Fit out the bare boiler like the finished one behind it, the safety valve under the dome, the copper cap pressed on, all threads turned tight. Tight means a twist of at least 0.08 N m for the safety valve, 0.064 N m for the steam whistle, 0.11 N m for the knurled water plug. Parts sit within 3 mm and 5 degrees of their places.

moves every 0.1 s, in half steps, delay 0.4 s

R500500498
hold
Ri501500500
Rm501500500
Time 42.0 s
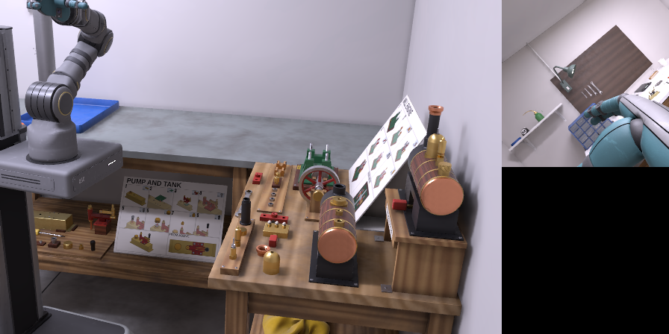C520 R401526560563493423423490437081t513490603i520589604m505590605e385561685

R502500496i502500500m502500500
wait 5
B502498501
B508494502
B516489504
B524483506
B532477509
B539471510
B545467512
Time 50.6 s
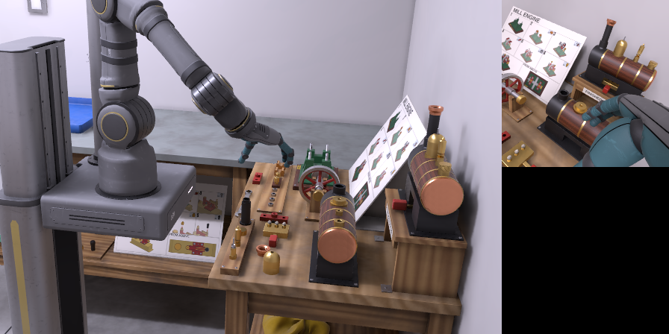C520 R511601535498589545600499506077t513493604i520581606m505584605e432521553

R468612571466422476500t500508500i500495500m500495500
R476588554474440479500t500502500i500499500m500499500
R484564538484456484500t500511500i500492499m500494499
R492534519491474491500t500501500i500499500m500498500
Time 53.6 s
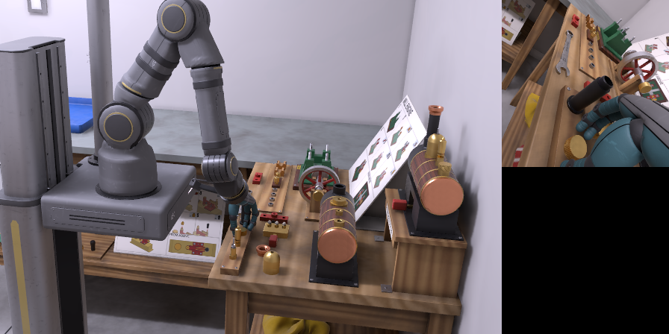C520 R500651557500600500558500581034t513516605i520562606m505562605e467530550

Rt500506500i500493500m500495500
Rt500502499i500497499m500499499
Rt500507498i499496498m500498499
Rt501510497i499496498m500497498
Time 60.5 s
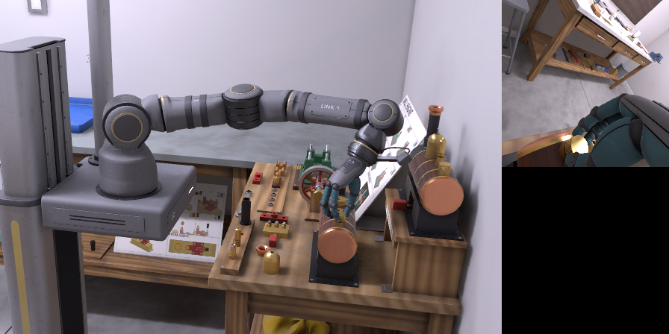C520 R551620517501600499412501453017t512524604i520552605m505554605e499578561

R498494500500502500500t502511497i499494498m500495498
R498496500500496500500t501503500i500498500m500499500
R500496500502458500500t500499500i500501500m500501500e491496561
R500496500502414500500t500499500i500501500m500501500
R500498500500376500500t500499500i500502500m500502500
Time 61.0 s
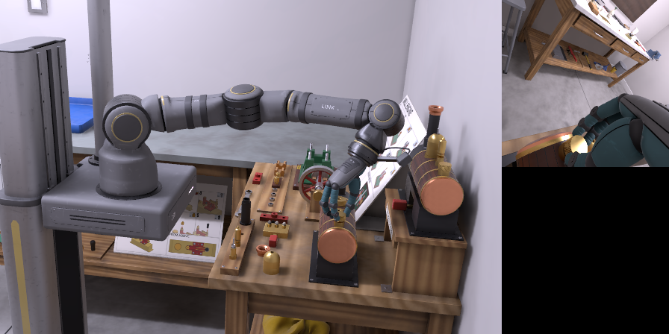C520 R551620517501600499411501454017t512524604i520552605m505554605e499577561

R498498500498360500500t500498500i500502500m500502500e438470646
R498500498498354500500t500496500i499506500m500504500
R500500498498354500500t500497500
R500502498498354500500i500503500
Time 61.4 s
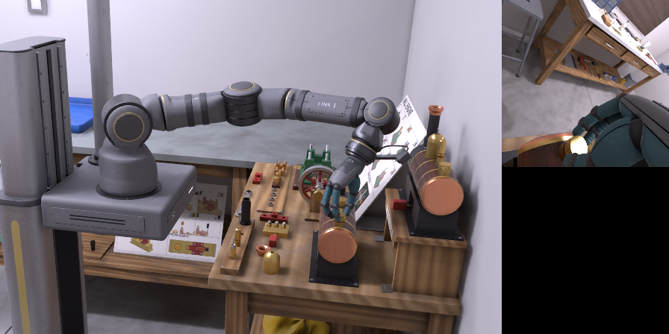C520 R551620517502600500423501437020t512522605i521554606m505555605e498577569

R500504498498354500500m501500500
R498506500498360500500m501500500
R498506500498366500500
R500500500498372500500e444380313
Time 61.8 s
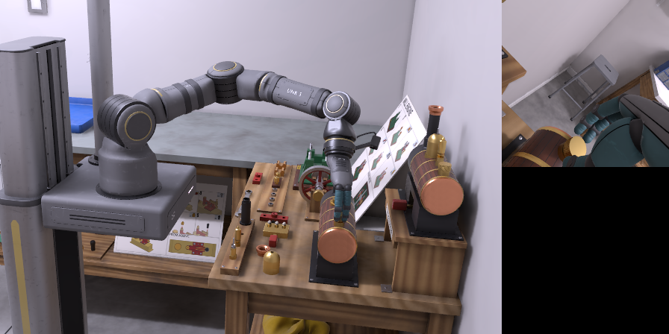C520 R551620517501600502498502400028t512519605i520559606m505559605e486568591

R502490498498374498500
R504488498498374496500e484476372
R506490501500368496500
R504496500502360498500
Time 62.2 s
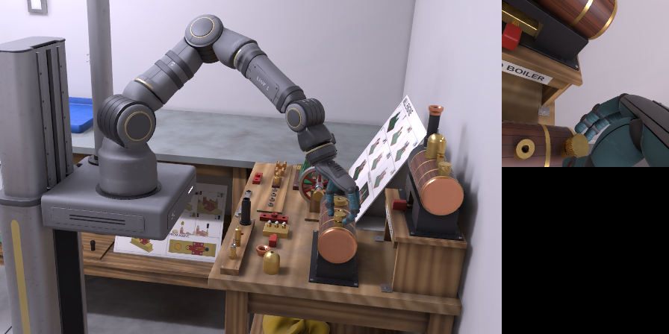C520 R550622517499600502575502434029t512519605i520560606m506560605e476540577

R502500500502354500500
R498502498504352500500
R498504498504352500500
R496504498504366500500t500501500
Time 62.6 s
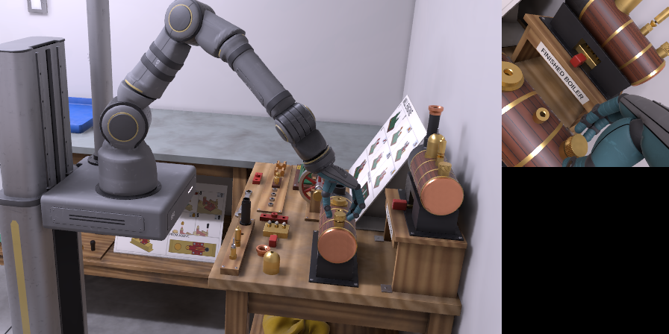C520 R551620518499600499600501505029t512519605i520560606m506560605e471532552

R496504498502410500500
hold
R498500500500490502500
hold
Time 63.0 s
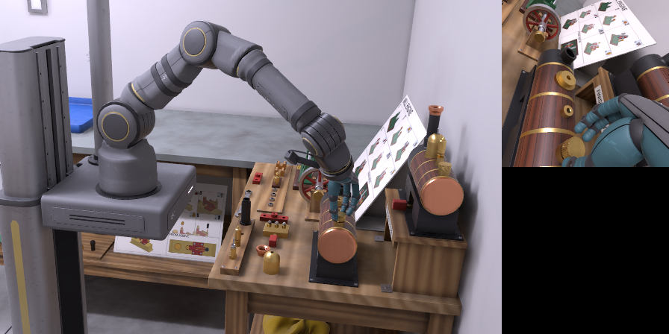C520 R551620518500600499558500581029t512518605i520560606m506560605e481544539

R500500500500500500500
hold
hold
R500500500500502500500t500505500i500494500m500496500
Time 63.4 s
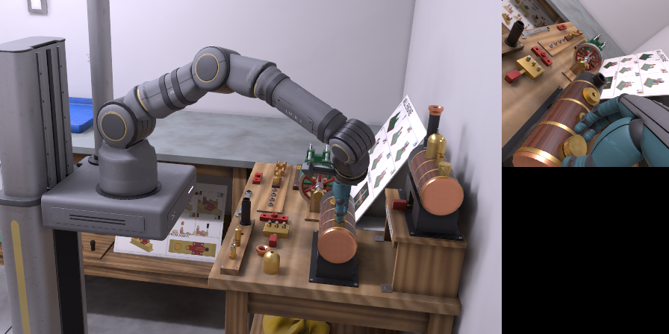C520 R551621518500600500522500597028t512519605i520560606m506560605e486553534

R500500500500504500500t500506500i500493500m500495500
R500500500500506500500t500506500i500492500m500495500
R500498500500506500500t500500499i499492499m500494499
R500500500500506500500i499497499m500495500
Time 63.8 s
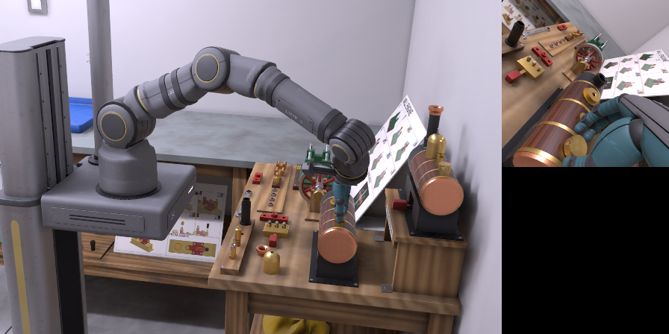C520 R551621518500600500522500598028t512519605i520560606m506560605e486553534

R500500500500512500500t501504499i499496499m500499500e499492510
R500498498500552500500t501511498i499495499m500499499
R502498498500598500500t502517496i499492498m499496498
R500498498500632500500t502519495i498490497m499494497
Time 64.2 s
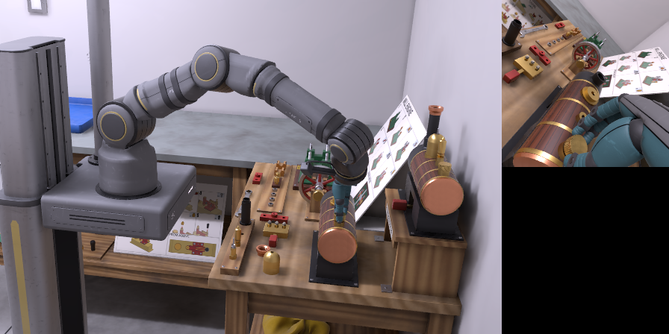C520 R551621518500600500525500597019t512522605i521553606m506554605e486552535

R500498498500640500500
R500498498500642500500e440434570
R500500498500642500500
R498500498500636502500
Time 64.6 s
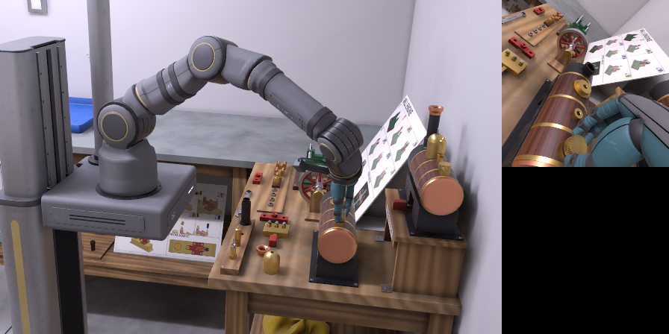C520 R551621518500600500550500587018t512522605i521552606m506553605e483546538

R498502498500628502500
R498504498500622502500e521530639
R498504498498622502500
R500500498496624502500
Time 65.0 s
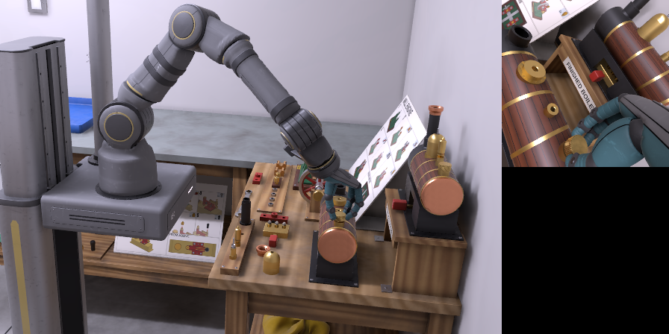C520 R551621517500600500598500517017t511523605i520552606m505552605e472533550

R502498498496632502500
R502496500496638502500t503515496i498487496m500493498
R502498500496642502500
R500500500496644504500
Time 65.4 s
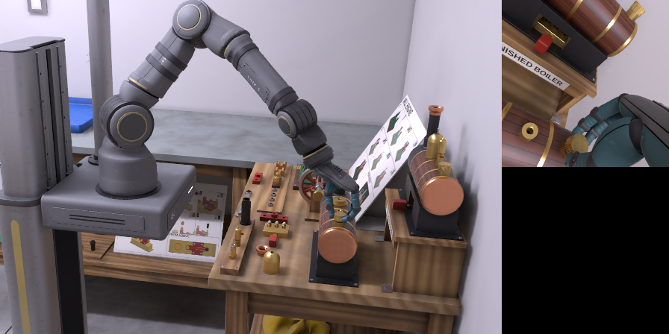C520 R550621517499600503582502443016t512525604i521553606m505553605e474536571

R500500500498644504500
R500500500500642504500t505517495i497490496e573562381
R500500500500638502500
R498500500500624502500
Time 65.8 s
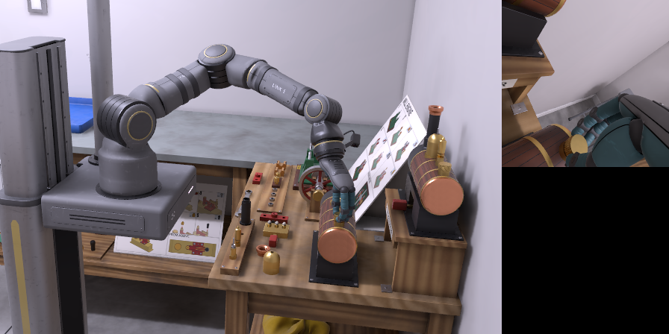C520 R551621517501600502514502401016t510524605i521552606m505553605e484564592

R498500500502582504500
R498498500502540504500t506515495i498488496
R498498500502510502500
hold
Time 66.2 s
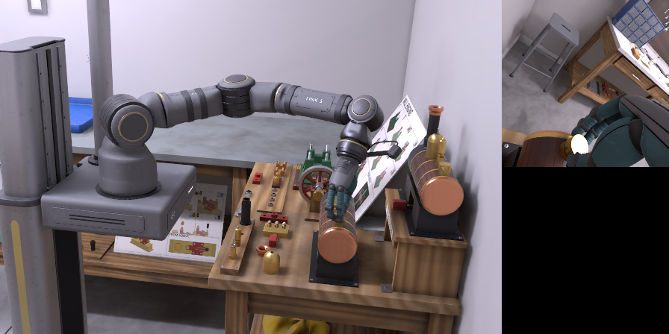C520 R551621517502600500433501426016t510524605i521552606m505553606e496577575

hold
hold
Rt503510498i498492498m500496498
R500500500500496500500t501503499i499498499m500499499
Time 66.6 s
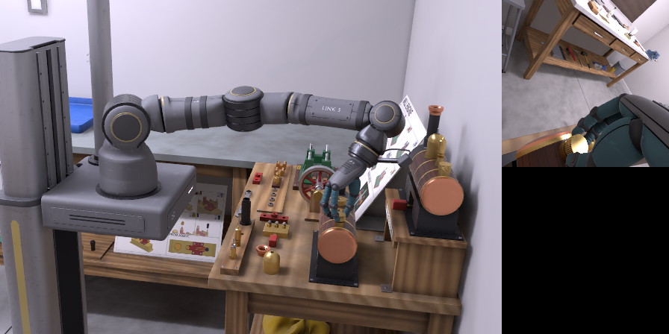C520 R550621517500600499411500455016t511524605i521552606m505553605e499578560

R500500500500460500500t500499500i500501500m500501500
R500500498500418500500t500499500i500501500m500501500
R500498500500380500500t500498500i500502500m500502500e458478652
R500498498500364500500t500498500i500502500m500502500
R500498498498356500500t500495500i500507499m500505500e430456623
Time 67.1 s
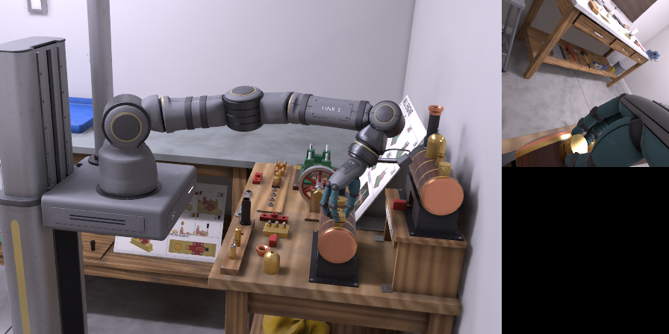C520 R550621517500600500411500454017t511523605i521553606m505553605e499578560

R498498498498352500500t501497500i499505499m500505500
R498498498496352500500m500503500
R498500498498354500500t501500500i499500500m501500500
R498504498498360500500
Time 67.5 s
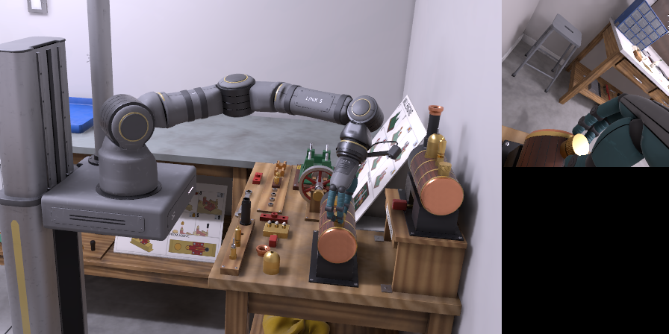C520 R551621517501600501453502412022t511521605i521556606m505556606e493574582

R498504498500368500500
R498500500498376500500e441376317
R502492500498380498500
R504488498498380496500e474470366
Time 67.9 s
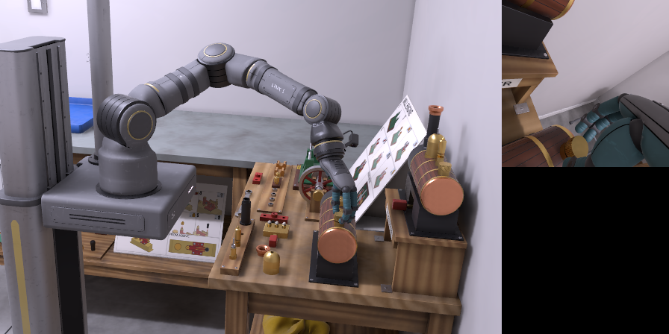C520 R551621517500600501540501408029t512518605i520560605m505560606e481557591

R504488498500374496500e505502398
R504494498502364498500
R502498500502356498500
R500502498502354500500
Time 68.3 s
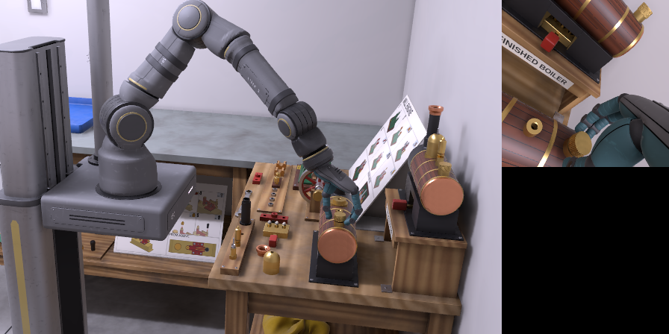C520 R550622518498600500593502463029t512519605i520560605m506560606e471533562

R498502498504354500500
R496502498502356502500
R496502498502394502500t500501500
R496502498502444502500
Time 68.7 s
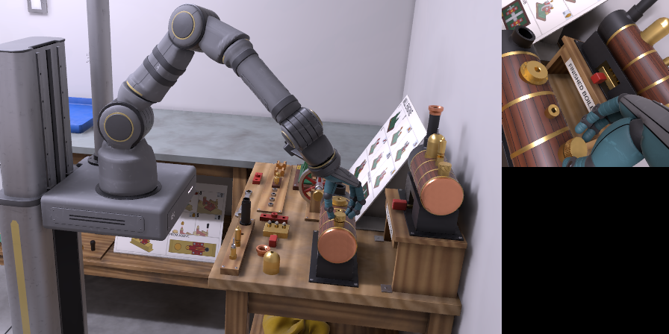C520 R551620518500600499591501541029t512519605i520560605m506560606e474536546

hold
hold
R498500500500500500500
hold
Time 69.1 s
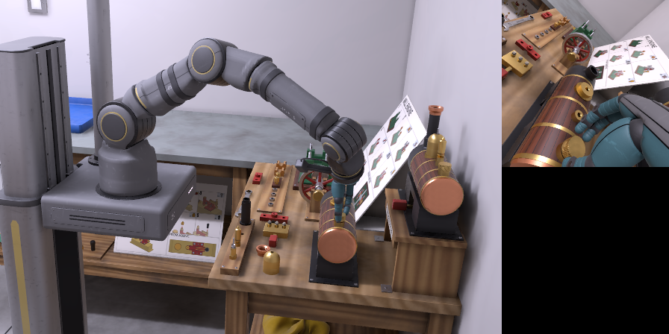C520 R551621518501600500529500596029t512518605i520560605m506560606e485551535

hold
R500500498500502500500t500502500i500498500m500498500
R502500498500504500500t500506500i500494500m500494500
R500500498500506500500
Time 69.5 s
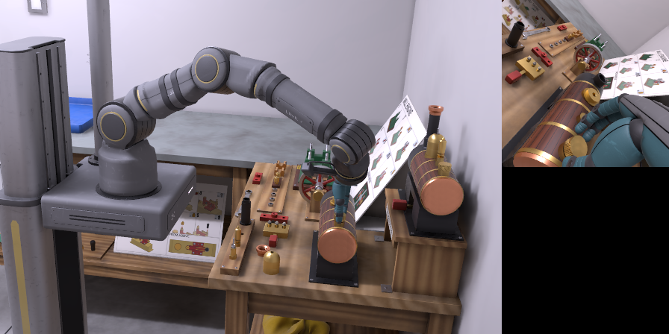C520 R550621518500600500522500598028t513519605i520560605m506560606e486553534

R500500500500506500500t500501500i500494500m500494500
R500498502500506500500i500494500
R500500500500514500500t500505499i500498499m500498499
R500500500500552500500t501513497i499497499m499497498e479460526
R502500498500598500500t502518495i499495498m499494497
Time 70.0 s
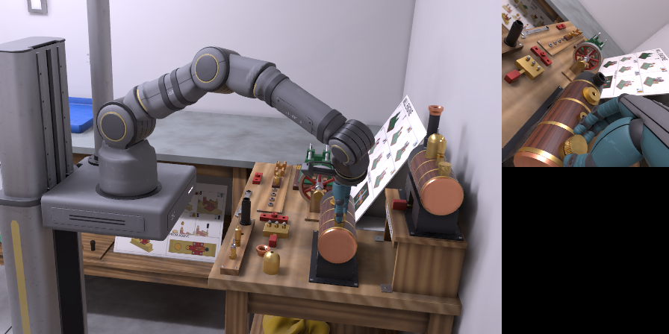C520 R551621517500600500524500597021t513522605i520555606m506555606e486553534

R502498500500630500500t502517495i499493498m499493497
R502498500500642500500
R500498500500644500500
R500498500500642500500
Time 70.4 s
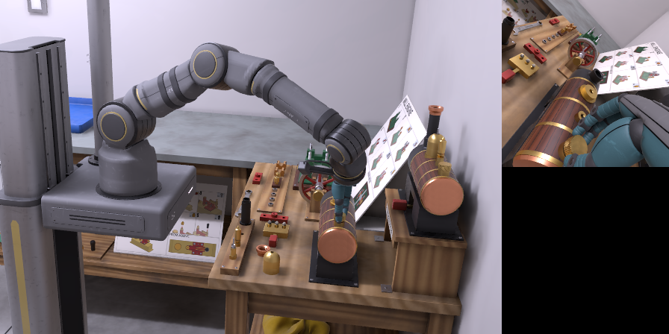C520 R551621518500600500534500594019t512522605i520553606m506554605e484550535

R500500500498636500500e467468581
R500502500498628502500
R500504500500622502500
R500502498500618500500
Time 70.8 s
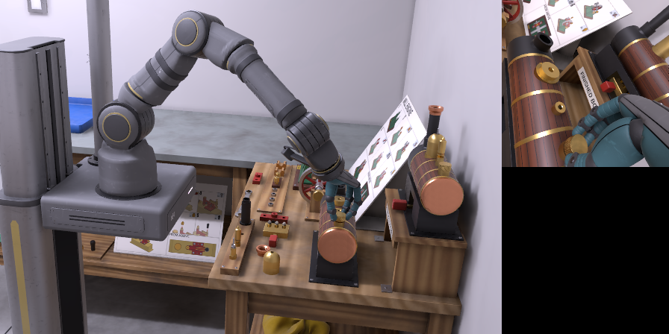C520 R551621517500600500592500538017t512523605i521553605m505552605e474536546

R500500498498622500500e556626689
R502496498496628500500t503515496i498492497
R502496500496638502500
R502498500496642502500
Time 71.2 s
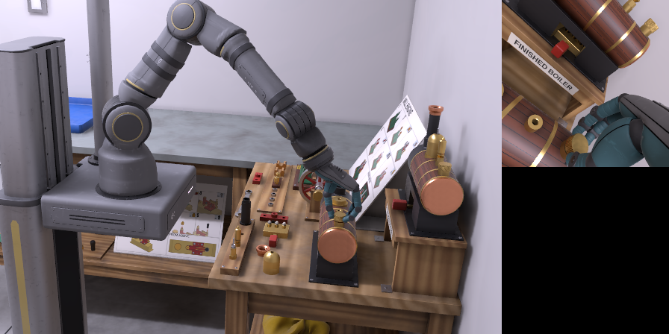C520 R550621517499600501592502460016t512524604i521553606m505553605e471533563

R500498498496644502500
R500498498498644502500
R500498498498644502500
R500500498500640502500
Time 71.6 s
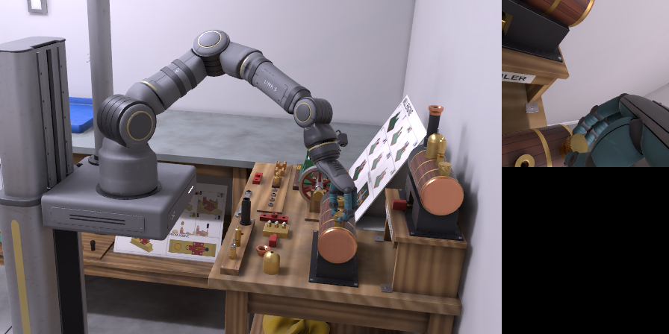C520 R550621517500600502538502407017t512524605i521553605m505553605e481557591

R498500498500628502500
R498498498500586502500
R496498498502542502500
R498498500502512502500
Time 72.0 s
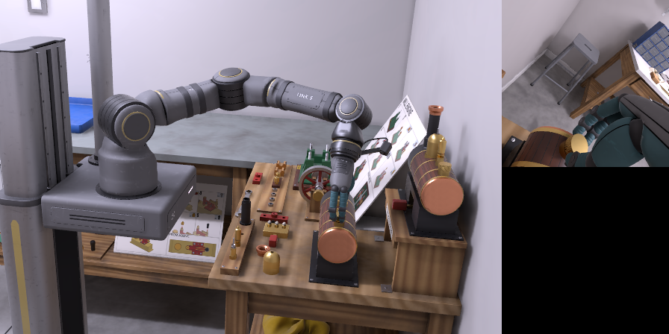C520 R550621517501600501452501412017t512524605i521553605m505553605e493574582

hold
R498498498
hold
Rt502512497i498493498m500495498
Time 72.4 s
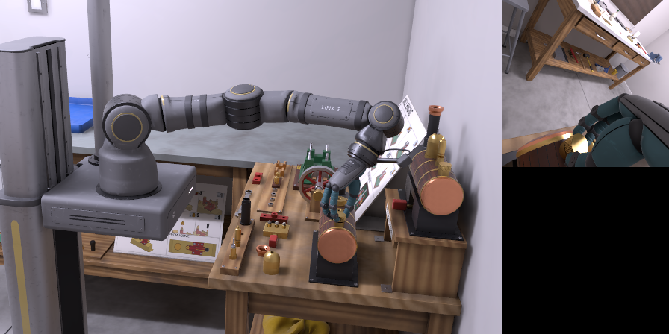C520 R551621517500600499412500453017t512524605i521554605m505553605e499578561

R498498498500502500500t501504499i499498499m500498499
R498498498500496500500t500499500i500501500m500501500
R500498498500460500500t500499500i500501500m500502500e491498565
R500498498500416500500t500499500i500502500m500502500
R500498500500380500500t501499500i500503500m500502500
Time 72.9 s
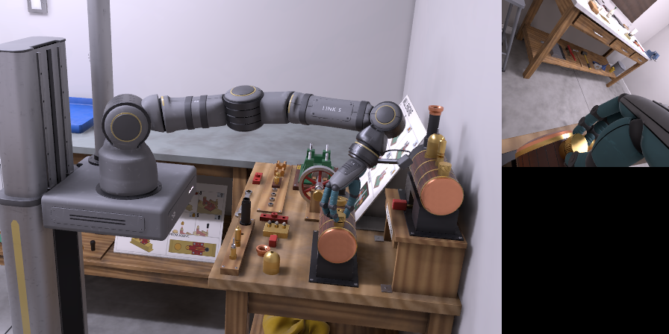C520 R550621517500600500411500454017t512524605i520554605m505553605e499578559

R498498500498364500500t500496500i500505500m500504500e440470650
R498498500498356500500t500497500i500503500m500505500
R498498498498354500500i500502500m501503500
R500498498498352500500t501500500
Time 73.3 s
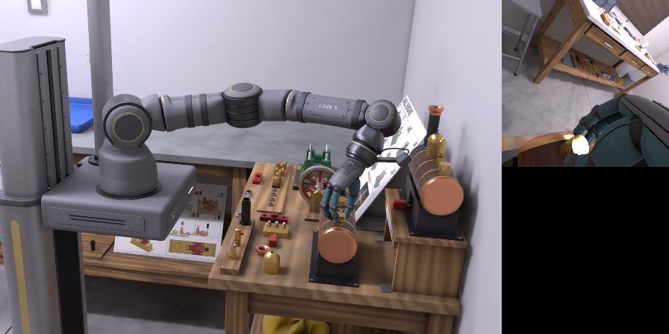C520 R551621517500600501422501437021t512522605i520555605m504555605e498577568

R498502498498354500500e434352475
R498504500500362500500
R498504500500372500500
R500500500500378498500
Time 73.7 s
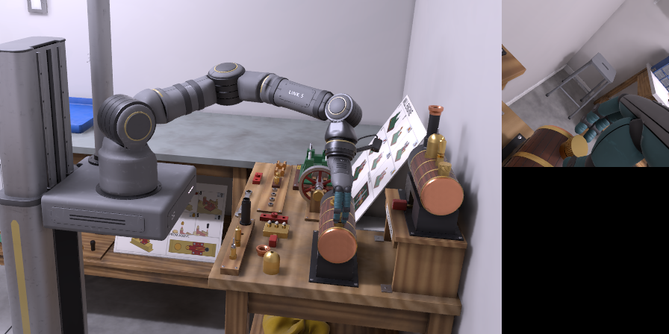C520 R551621517500600501496501400028t512519605i520559605m505560605e487569591

R504492500500382498500e452420324
R504486498498382496500e472466362
R506490499500374496500
R504494498502364496500
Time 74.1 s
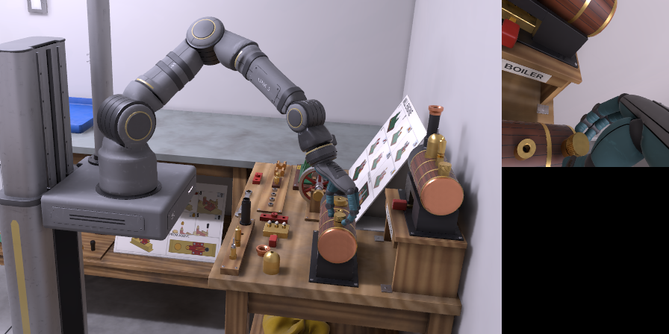C520 R550622517498600501573502431028t513519605i520559605m505560605e476542579

R502498498502358498500
R500500498502354500500
R498502500502354500500
R498504500502354502500
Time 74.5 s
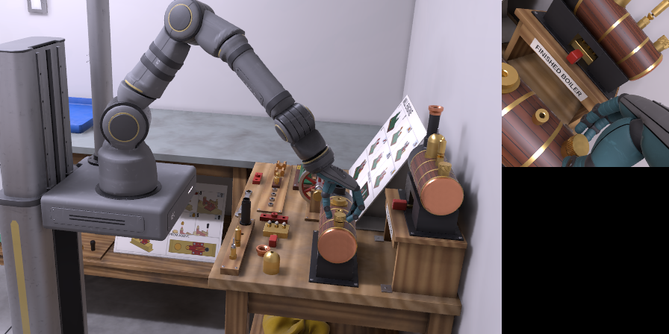C520 R550621518499600499600501497028t513519605i520559605m505560605e470532553

R496504498502390502500
R496502498502438502500
hold
hold
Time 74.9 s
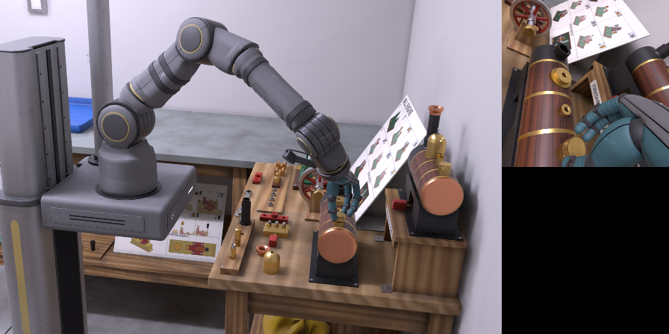C520 R551620518501600499566500575028t513519605i520559605m505560605e479542540

hold
R500500500500502500500t500503500i500499500m500499500
R500500500500504500500t500507500i500495500m500495500
R500500500500506500500m500495500e503498508
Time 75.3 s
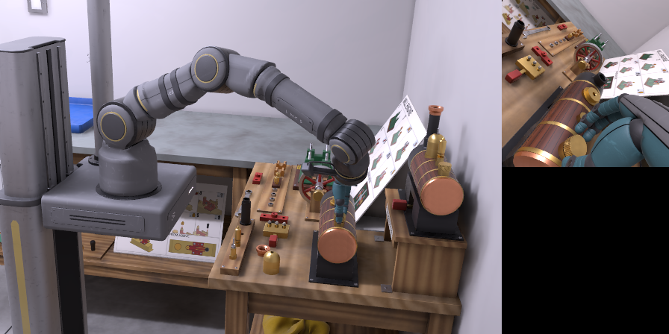C520 R550621518500600500522500598028t513519605i520559605m505560605e486553534

R500500500500506500500t500501499i500495500m500495500
R500500500500506500500i500495500m500495500
R500500500500514500500i500495500m500495500
R502500500500552500500i500499500m500499500
R502498498500598500500t500508499i499498499m500498498
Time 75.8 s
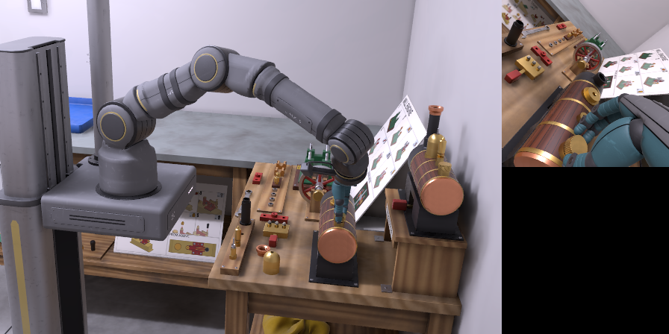C520 R550621517500600500524500597021t513522605i520556605m505556605e486552534

R500498498500630500500t501514497i499496498m500495497
R498498500500642500500t502517495i498493497m499494497
R500498500500642500500t503516496
R500498500500642500500i499492498m500493498e450448575
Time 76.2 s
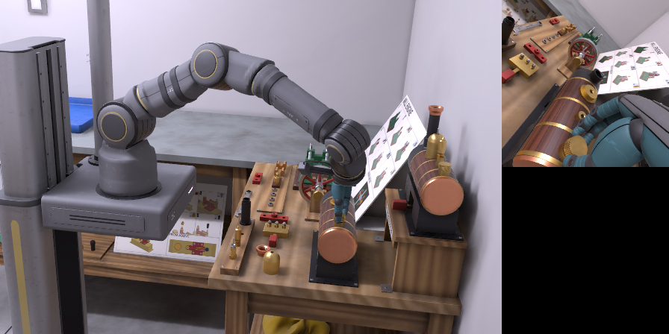C520 R551621518500600500534500594020t513520604i521552606m506553606e485550536

R498500500500634502500t504515496
R498502500500628502500
R498504500500622502500
R500504500498620500500e543576678
